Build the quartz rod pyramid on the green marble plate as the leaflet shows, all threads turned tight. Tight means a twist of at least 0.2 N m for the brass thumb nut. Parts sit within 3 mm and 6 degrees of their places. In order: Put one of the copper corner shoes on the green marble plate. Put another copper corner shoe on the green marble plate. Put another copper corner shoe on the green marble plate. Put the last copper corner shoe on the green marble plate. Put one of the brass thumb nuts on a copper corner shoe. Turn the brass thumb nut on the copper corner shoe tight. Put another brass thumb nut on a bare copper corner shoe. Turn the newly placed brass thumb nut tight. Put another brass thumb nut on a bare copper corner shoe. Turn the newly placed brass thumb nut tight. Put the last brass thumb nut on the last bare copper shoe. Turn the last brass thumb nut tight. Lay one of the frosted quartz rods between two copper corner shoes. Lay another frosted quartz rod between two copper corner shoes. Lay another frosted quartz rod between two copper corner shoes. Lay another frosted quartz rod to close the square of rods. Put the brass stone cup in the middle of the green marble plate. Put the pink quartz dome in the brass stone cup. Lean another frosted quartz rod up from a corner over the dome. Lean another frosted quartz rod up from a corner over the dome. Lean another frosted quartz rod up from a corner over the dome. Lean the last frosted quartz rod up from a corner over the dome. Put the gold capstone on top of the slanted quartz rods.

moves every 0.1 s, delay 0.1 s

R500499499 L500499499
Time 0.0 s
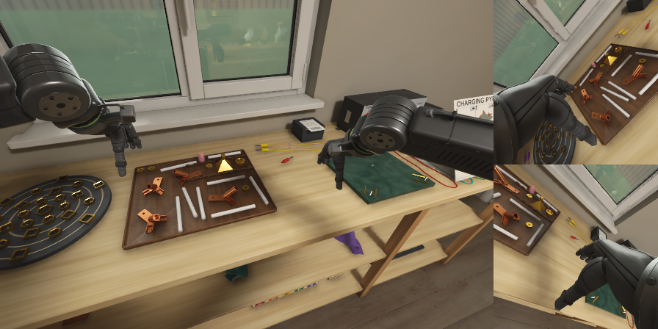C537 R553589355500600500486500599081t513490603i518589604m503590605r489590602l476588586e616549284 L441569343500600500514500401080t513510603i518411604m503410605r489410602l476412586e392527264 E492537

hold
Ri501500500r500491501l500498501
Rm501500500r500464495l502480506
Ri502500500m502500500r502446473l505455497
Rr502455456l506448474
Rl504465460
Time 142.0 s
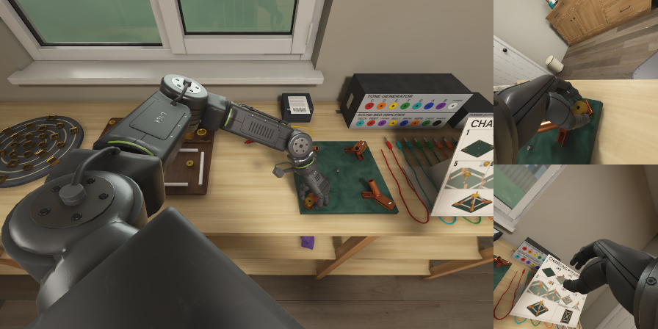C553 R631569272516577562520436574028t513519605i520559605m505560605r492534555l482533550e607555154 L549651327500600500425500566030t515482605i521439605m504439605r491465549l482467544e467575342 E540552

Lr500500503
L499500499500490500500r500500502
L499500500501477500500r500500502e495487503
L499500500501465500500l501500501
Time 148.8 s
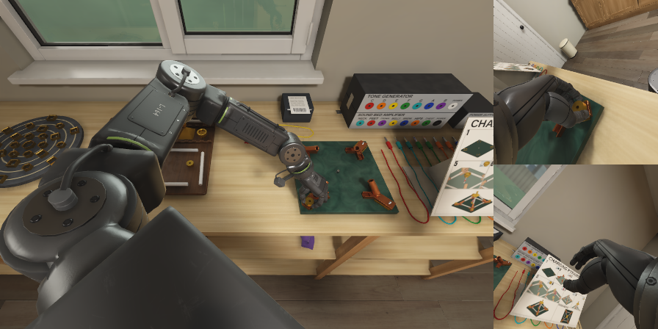C553 R631569272516577562520436574028t513519605i520559605m505560605r492534555l482533550e607555154 L549651327500600500410500544017t516476604i521446605m504447604r492466548l482466543e467568344 E540552

Lt496481493i497514495m501505498r500499499
L500499500500502500500t498478492i497516495m501507498l500499500
L499499500500508500500t498477491i497516494r500499499
L499499500500515500500r500499499
L498499500500521500500m501506497
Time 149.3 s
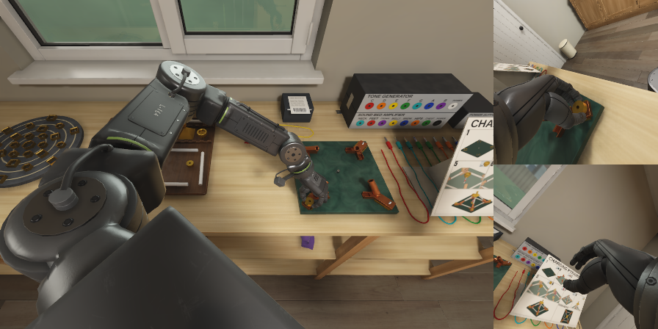C553 R631569272516577562520436574028t513519605i520559605m505560605r492534555l482533550e607555154 L549651327500600500411500546016t512476604i521446606m505447604r492465547l482465543e467569344 E540552

L499499499500522500500t497479492i497516494
L498499498500517500500t496480493m501505498
Lt496486496i498511497m500503499
L498498498t498496499i499503499m500501500
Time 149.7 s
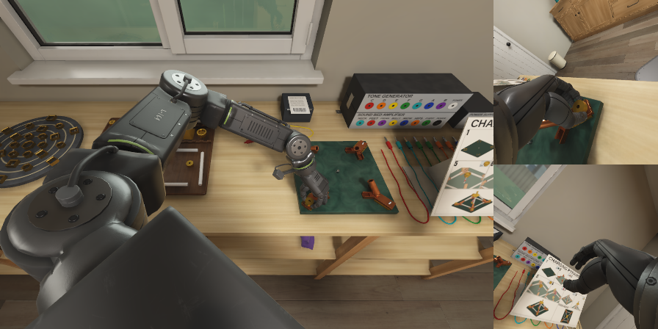C553 R631569272516577562520436574028t513519605i520559605m505560605r492534555l482533550e606555154 L549651327500600500422500563016t515475604i521445606m505447604r492464547l482465543e467573342 E540552

Lt499500500i500499500m500499500
Lt499501500i500499500m501498500
Lt499502500i500499500m501497500
Lt499502500i500498500m501497500
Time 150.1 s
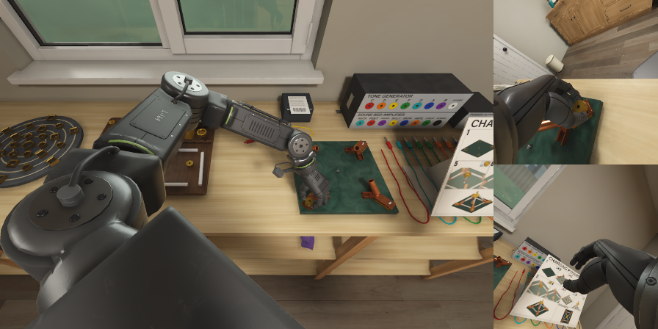C553 R631569272516577562520436574028t513519605i520559605m505560605r492534555l482533550e606555154 L549651327500600500425500566020t515477604i521443606m504445604r492464547l482465543e467573342 E540552

Lt499506500i500493500m500494500r500500501l500500501
Lt499506500i500494499m500493500r500501503l500502502
Lt499504500i499497499m500495500l501502505
Lt499502500m500498501r500502506l500501503
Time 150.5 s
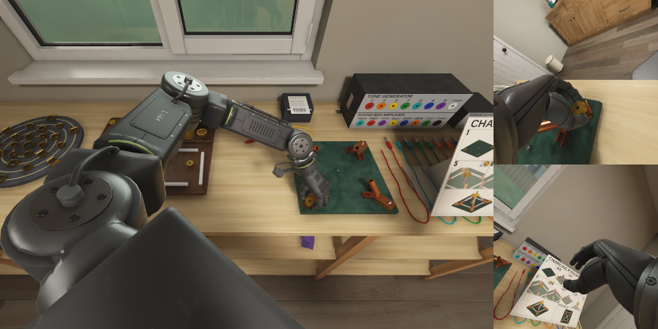C553 R631569272516576562520436574028t513519605i520559605m505560605r492534555l482533550e607555154 L549651327500600500425500566030t514482604i521438606m505440605r492464548l482465543e468573343 E540552

Lr500500504l501501504
L499499500500497500500r500500502l500501503
L500500500500486500500r500500502
L500501500501473500500e496484503
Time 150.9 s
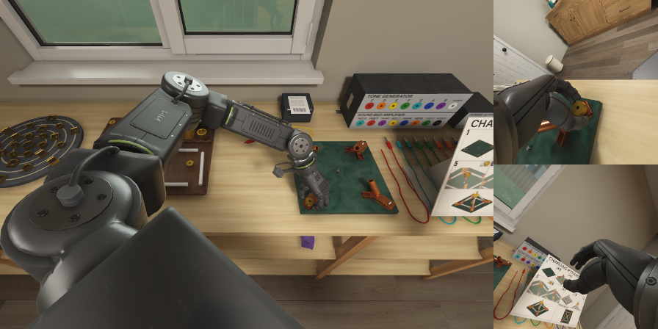C553 R631569272516577562520436574028t513519605i520559605m505560605r492534555l482533550e607555154 L549651327500600500425500566033t513484604i520438605m505437605r492465553l482467548e468573343 E540552

L500501500501463499500l500500501
L499499499500459499500t500497500i500502500m501503500r500500502e495478504
L499498497499458499500t500492500i500508500m501505500
L499498497498460498500t500494500i500506500m500501499
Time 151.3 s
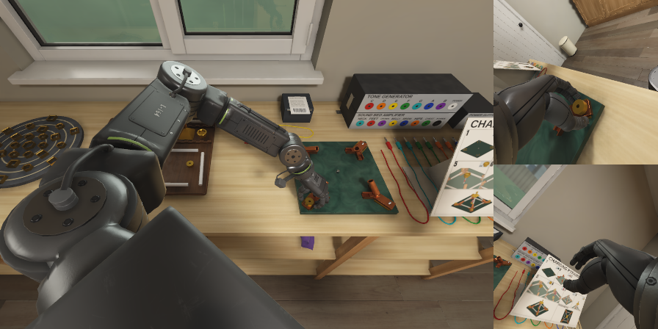C553 R631569272516577562520436574028t513519605i520559605m505560605r492534555l482533550e607556154 L549652328499600501408498538033t513483604i520438605m505438606r492466555l482468550e467568344 E540552

L500498499499469498500t500492499i500502500m499506498r500500499l501500499
Lt501482494i499505498m499512495r500500497l501499498
Lt503471487i498511496m499519493
Lt503470486i498512496l501500498
